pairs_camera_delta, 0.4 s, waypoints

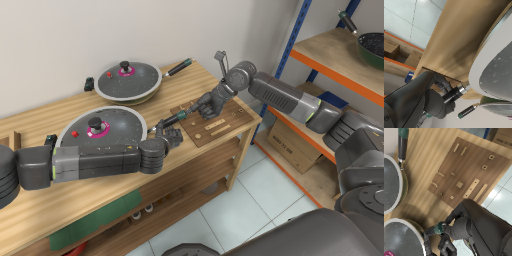R -4 -60 676, -87 43 22, 31 15 94, 0, tips 15 40 124, 17 50 125, 7 43 68, -10 41 60, -22 41 54. L -98 -9 694, -13 -74 65, -46 -54 -71, 24, tips 14 -27 124, 24 -66 126, 6 -66 125, -10 -43 55, -22 -42 51. Base. Head -22 50. Camera 633, 0 -64 -77

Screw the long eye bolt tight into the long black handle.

R: position x=-2 y=+1 z=-2 rotation rx=-39.6 ry=+19.4 rz=+9.5 thumb thumb_x=+2 thumb_y=+8 thumb_z=-3 index index_x=+1 index_y=-7 index_z=-3 middle middle_x=+0 middle_y=+0 middle_z=-3 ring ring_x=+0 ring_y=+1 ring_z=-2 little little_x=+0 little_y=+0 little_z=-2 | L: position x=+0 y=+0 z=+0 grip=-15 thumb thumb_x=+1 thumb_y=-14 thumb_z=-4 index index_x=+0 index_y=+6 index_z=-2 middle middle_x=+0 middle_y=+11 middle_z=-5 ring ring_x=+0 ring_y=+1 ring_z=+0 little little_x=+0 little_y=+0 little_z=+0 | base forward=+0 left=+0 turn_left=+0.0
